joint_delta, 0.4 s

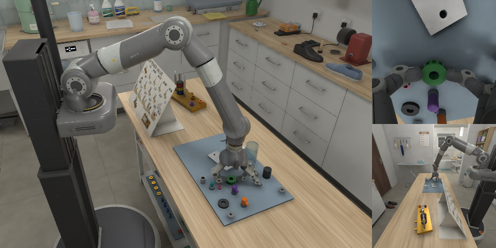R joints 9 59 -13 93 13 36 -39, 607 -186 18, 0 0 -100, 100 -9 0, 35, tips 0 -30 157, 30 113 166, 0 28 159, -30 112 167. Torso joints 880. Base. Camera 268 -1061 936, 14 81 -57, 99 -17 0

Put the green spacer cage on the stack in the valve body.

R495475493510489520500485t500514494i500487508m500478490r500491506 B500500500
